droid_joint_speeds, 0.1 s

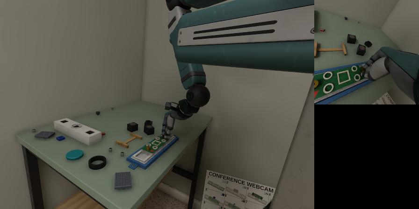R joints 4 78 135 -73 23, 371 5 839, 10 23 -97, 93 -37 1, 1, tips 12 35 124, 16 58 125, 6 44 68. Torso joints 837. Base. Camera -107 387 1133, 79 -55 -26, -55 -83 8

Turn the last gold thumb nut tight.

[0.03, 0.29, -0.05, -0.51, 0.68, 1.00, -0.018, -0.049, 0.010, -0.001, 0.045, 0.002, 0.000, 0.000, 0.000, 0.001, 0.000, 0.000, 0.00]
